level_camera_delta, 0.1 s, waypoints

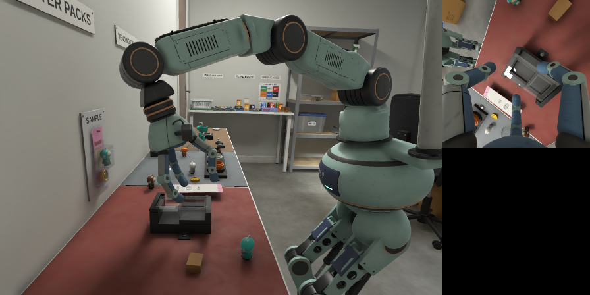R -55 203 499, 38 92 0, -92 38 -4, 78, tips 0 -47 147, 41 24 146, -41 24 147. Base. Camera 295, 1 24 97, 100 -3 0

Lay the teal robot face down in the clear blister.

R500495500500500501501t500500500i499499501m500500500 B500500500
